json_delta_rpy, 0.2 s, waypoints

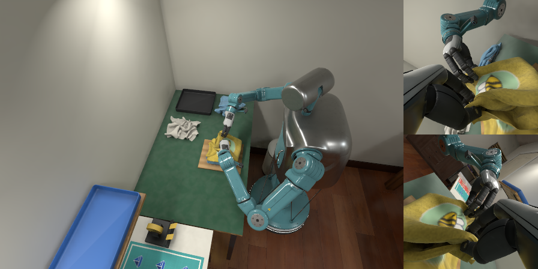R 461 -63 139, 24 34 -91, 9 93 37, 0, tips 15 43 123, 21 56 125, 5 56 125. L 461 50 139, 23 -33 -91, -10 93 -36, 0, tips 16 -42 122, 20 -58 125, 3 -56 125. Base. Camera 392 767 1195, 15 -60 -78, -98 -18 -5

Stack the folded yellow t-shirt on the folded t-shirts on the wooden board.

{"right": {"position": {"x": 9.4, "y": -0.7, "z": -10.7}, "rotation": {"roll": -0.7, "pitch": 1.7, "yaw": -0.3}, "thumb": {"thumb_x": 5.1, "thumb_y": 29.9, "thumb_z": -16.1}, "index": {"index_x": -1.9, "index_y": -22.4, "index_z": -11.0}, "middle": {"middle_x": -0.6, "middle_y": -11.4, "middle_z": -6.0}}, "left": {"position": {"x": 8.9, "y": -0.6, "z": -11.0}, "rotation": {"roll": 0.3, "pitch": 1.4, "yaw": 0.3}, "thumb": {"thumb_x": 4.1, "thumb_y": -28.8, "thumb_z": -15.2}, "index": {"index_x": 0.2, "index_y": 25.0, "index_z": -12.0}, "middle": {"middle_x": 1.2, "middle_y": 11.9, "middle_z": -6.0}}, "base": {"forward": 0.0, "left": 0.1, "turn_left": 0.0}}
